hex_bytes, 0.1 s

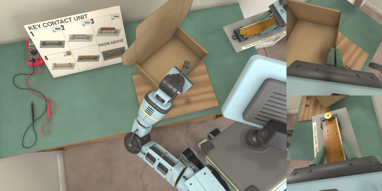R 582 890 573, -61 76 -24, -37 -1 93, 53. L 211 917 331, 48 74 48, 68 4 -73, 3. Base. Camera 1049, 1 97 24, 100 -1 0

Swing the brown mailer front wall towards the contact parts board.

8008008008008008009C084B79587675F80D89FFFF800800800
